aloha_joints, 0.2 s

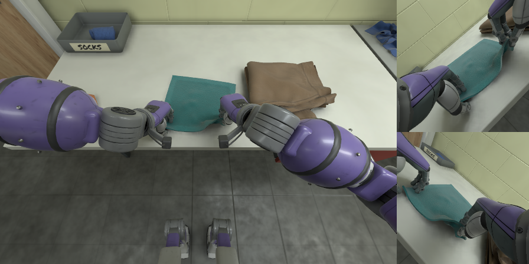R joints 53 42 -52 138 9 -82 53, 427 -81 840, 17 4 -98, 96 24 18, 0, tips 15 39 126, 22 52 126, 5 51 125, -13 47 122. L joints 111 49 -118 136 16 -70 96, 417 103 817, 9 -2 -100, -97 21 -9, 28, tips 15 -25 124, 21 -69 125, 4 -69 125, -13 -69 122. Torso joints 391. Base. Head 0 62. Camera 163 0 1251, 47 0 -88, 0 -100 0
[1.942, 0.862, -2.061, 2.380, 0.275, -1.227, 1.682, 0.30, 0.015, -0.025, 0.124, 0.021, -0.069, 0.125, 0.004, -0.069, 0.125, -0.013, -0.069, 0.122, 0.927, 0.734, -0.914, 2.404, 0.154, -1.436, 0.927, 0.00, 0.015, 0.039, 0.126, 0.022, 0.052, 0.126, 0.005, 0.051, 0.125, -0.013, 0.047, 0.122, 0.391, 0.000, 0.000, 0.000, 0.001, 1.083]

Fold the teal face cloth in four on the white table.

[1.943, 0.861, -2.060, 2.376, 0.278, -1.223, 1.680, 0.25, 0.015, -0.028, 0.124, 0.021, -0.065, 0.125, 0.004, -0.065, 0.125, -0.013, -0.065, 0.122, 0.927, 0.735, -0.914, 2.404, 0.155, -1.435, 0.927, 0.00, 0.020, 0.083, 0.101, 0.018, 0.024, 0.112, 0.005, 0.038, 0.119, -0.013, 0.047, 0.122, 0.391, 0.000, 0.000, 0.000, 0.002, 1.082]
